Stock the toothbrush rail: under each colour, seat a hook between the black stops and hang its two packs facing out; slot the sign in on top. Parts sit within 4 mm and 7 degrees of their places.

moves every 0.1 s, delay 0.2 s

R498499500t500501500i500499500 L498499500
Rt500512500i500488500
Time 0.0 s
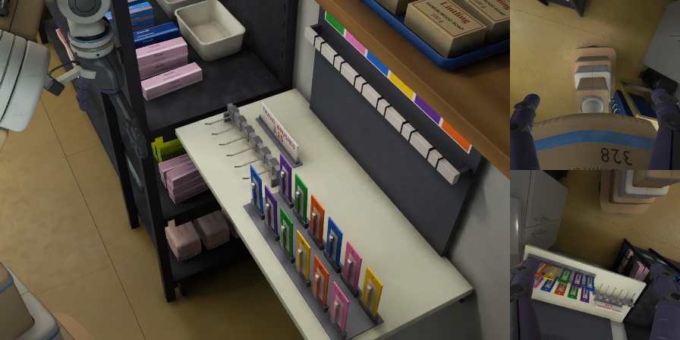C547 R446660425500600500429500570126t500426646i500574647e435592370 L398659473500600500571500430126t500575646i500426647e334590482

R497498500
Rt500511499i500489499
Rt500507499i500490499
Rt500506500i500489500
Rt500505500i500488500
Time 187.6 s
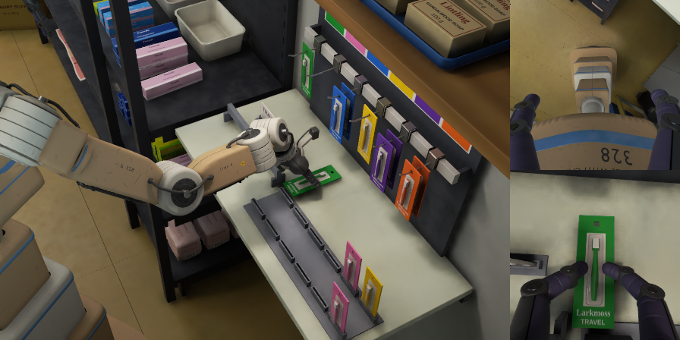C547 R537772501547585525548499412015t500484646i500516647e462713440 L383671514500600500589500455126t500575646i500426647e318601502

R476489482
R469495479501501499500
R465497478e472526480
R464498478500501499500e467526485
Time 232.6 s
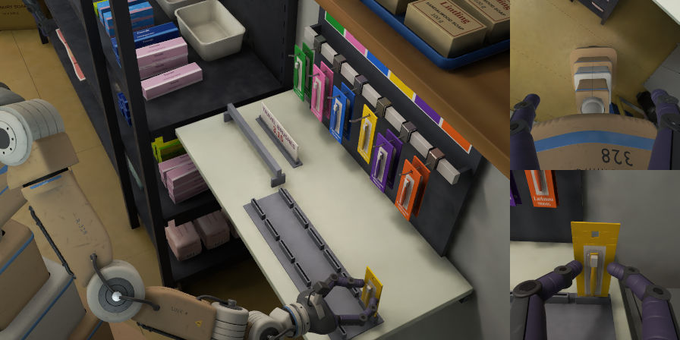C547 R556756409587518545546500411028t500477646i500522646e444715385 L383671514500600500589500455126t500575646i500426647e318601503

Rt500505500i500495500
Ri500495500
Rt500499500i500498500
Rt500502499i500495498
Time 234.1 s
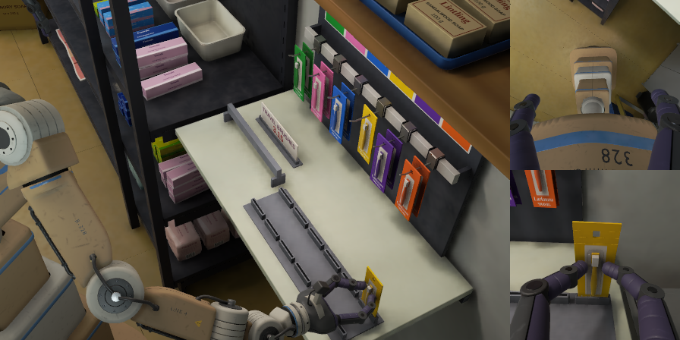C547 R556755409587518545546500411015t500484646i500516647e443714385 L383671514500600500589500455126t500575646i500426647e318601503

R496459509
R493458520
R489468535e491502496
R486481546e493508504
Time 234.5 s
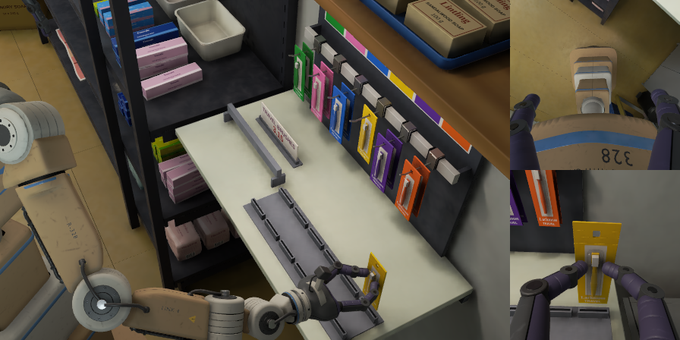C547 R556743410587518545546500411015t500484646i500516647e439712380 L383671514500600500589500455126t500575646i500426647e318601503

R485488551500500500500
R485488552
R484488553500500500500
R484489553
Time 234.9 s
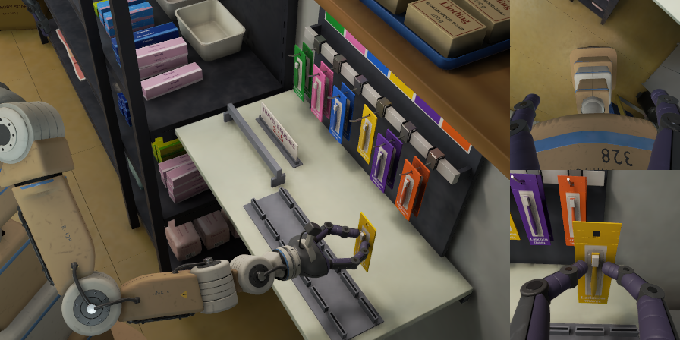C547 R551734428587519545546500411015t500484646i500516647e435715380 L383671514500600500589500455126t500575646i500426647e318601503

R484489552
R484488551500500500500e506513524
R484488552e507513528
R485489552e508513532
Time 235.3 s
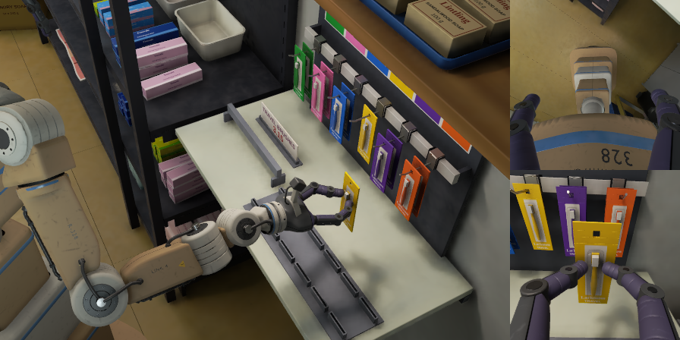C547 R545730450588519544545500411015t500484646i500516647e435722389 L383671514500600500589500455126t500575646i500426647e318601502

R487489548500500500500e508512534
R491490542e508509533
R498493530500500500500e509504527
R505496516e510500516
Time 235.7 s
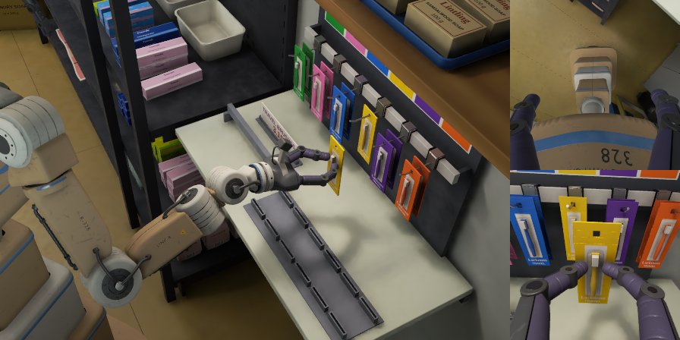C547 R539725474588519544545500411015t500484646i500516647e439728405 L383671514500600500589500455126t500575646i500426647e318601502

R504498506e508499508
R501498501e504499503
Re501499501
hold
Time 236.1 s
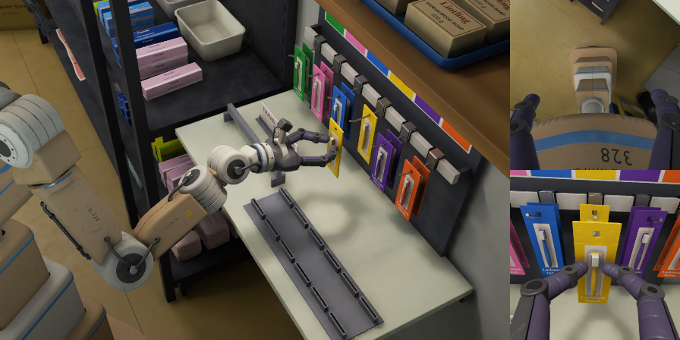C547 R541724480588519544545500411015t500484646i500516647e441728409 L383671514500600500589500455126t500575646i500426647e318601502

R499498500
R501496501499501500500
R504493503
R507492505500501501500
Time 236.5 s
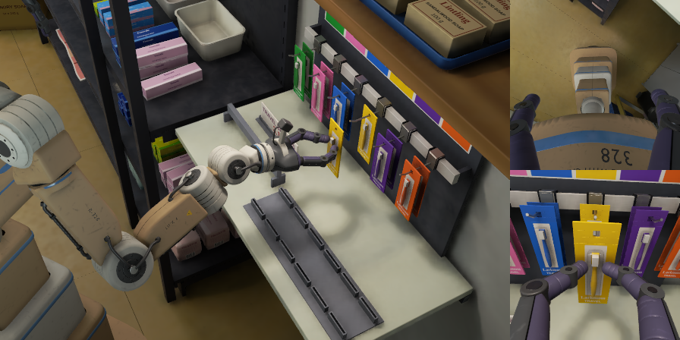C547 R541724481588519544545500411015t500484646i500516647e441728409 L383671514500600500589500455126t500575646i500426647e318601502

R508494506
R508495505
R507497504
R506498503
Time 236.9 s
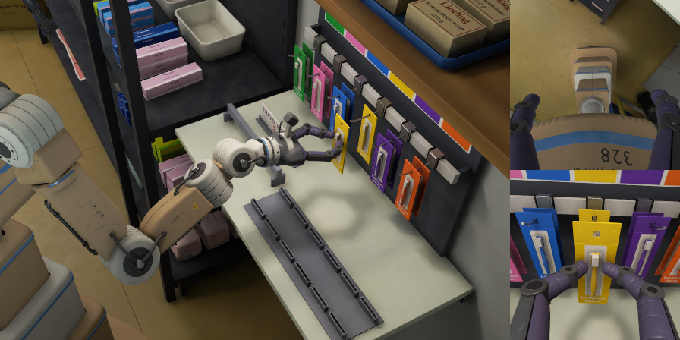C547 R544723483588521543544500410015t500484646i500516647e444727413 L383671514500600500589500455126t500575646i500426647e318601502

R506498503
R506499503
R505500504
R505501504
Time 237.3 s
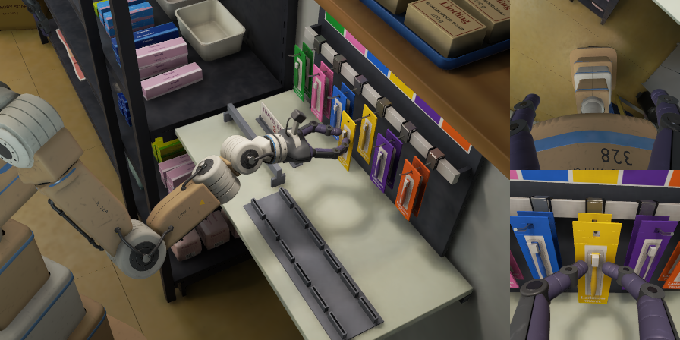C547 R548722484588521543544500410015t500484646i500516647e447727415 L383671514500600500589500455126t500575646i500426647e318601502

R506501503
R508500504
R509498505
R508498505
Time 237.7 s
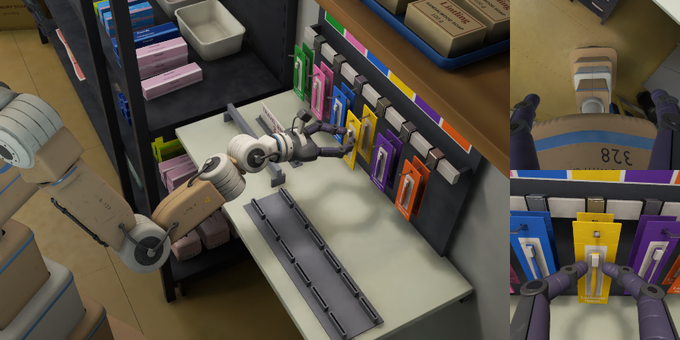C547 R551724486588521543544500410015t500484646i500516647e449726417 L383671514500600500589500455126t500575646i500426647e318601502

R506499504
hold
R500498500
hold
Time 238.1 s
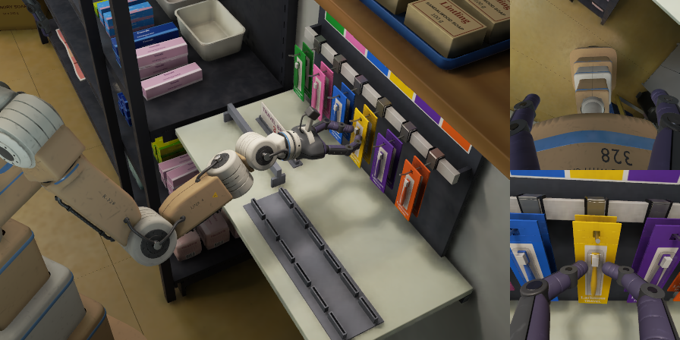C547 R555724488588521543544500410015t500484646i500516647e451725421 L383671514500600500589500455126t500575646i500426647e318601502

hold
R498499499
Rt500503499i500496499
Rt500501500i500499500
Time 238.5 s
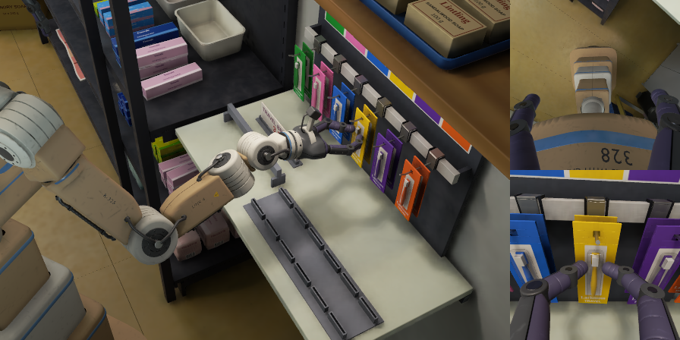C547 R555724488588521543544500410015t500484646i500516647e451724421 L383671514500600500589500455126t500575646i500426647e318601502

R498499500t500499500i500501500
Rt500497500i500503500
Rt500495500i500505500
R499498499t500495500i500505500
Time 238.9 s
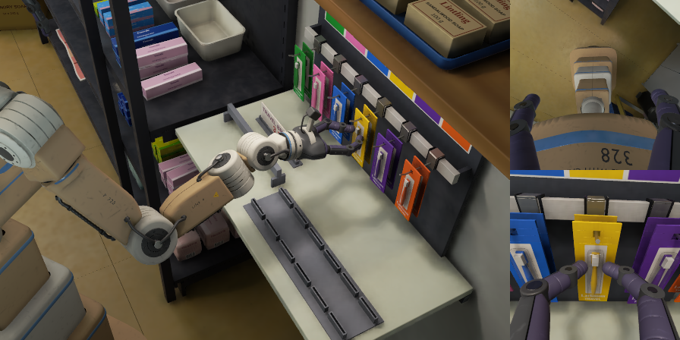C547 R555724488588521543544500410017t500483646i500517647e451724421 L383671514500600500589500455126t500575646i500426647e318601502

hold
hold
hold
hold
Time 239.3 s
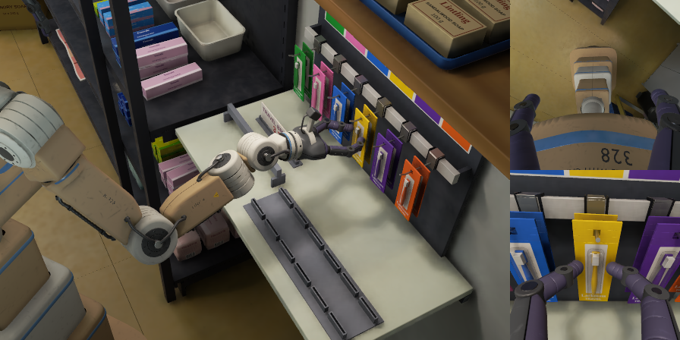C547 R555725488588521543544500410027t500478646i500521647e451724421 L383671514500600500589500455126t500575646i500426647e318601502

hold
R493498497t500503500i500497500
R486499494t500504499i500495499e494503489
R474502492499497500500t500501500i500499500
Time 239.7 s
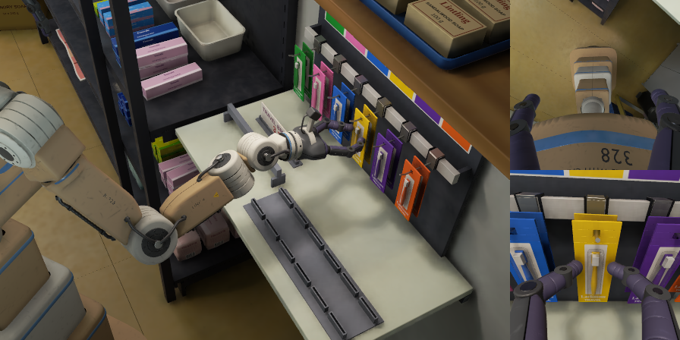C547 R555724488588521543544500410028t500477646i500522647e451724421 L383671514500600500589500455126t500575646i500426647e318601502

R465505493498493500500t500501500i500499500
R462507500497488500500
R465508508496484500500
R468510513496482501500
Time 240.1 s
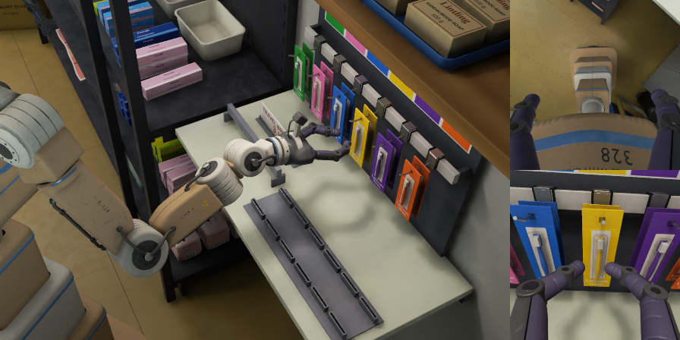C547 R546726486586522546548499412023t500480646i500519647e446727413 L383671514500600500589500455126t500575646i500426647e318601502

R469510514496482501500e504491479
R470509514496482501500
R469509513496481501500
R470508513496481501500
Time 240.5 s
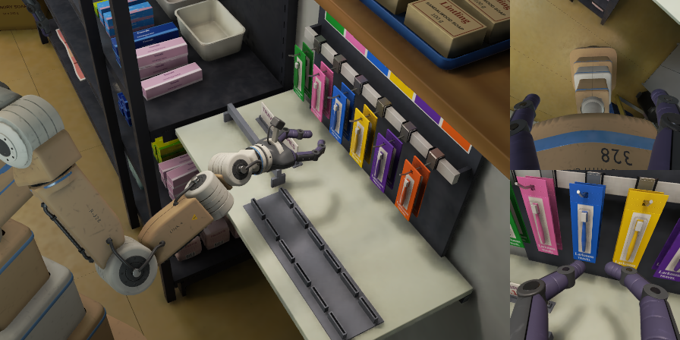C547 R533730491573525563566495425022t500481646i500519647e444725404 L383671514500600500589500455126t500575646i500426647e319601502

R469508513496481501500
R471508513496482501500
R471509513496482501500
R471509513495482501500
